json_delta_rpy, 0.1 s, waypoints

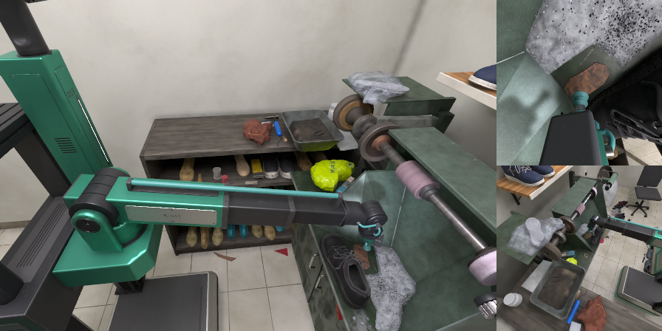R 865 -65 61, 23 -2 -97, -64 -76 -14, 40. Camera 397 -485 823, 8 77 -63, 99 -10 0

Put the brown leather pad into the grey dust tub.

{"arm": {"position": {"x": -0.2, "y": -1.9, "z": -16.1}, "rotation": {"roll": -0.3, "pitch": 2.0, "yaw": 1.5}}}
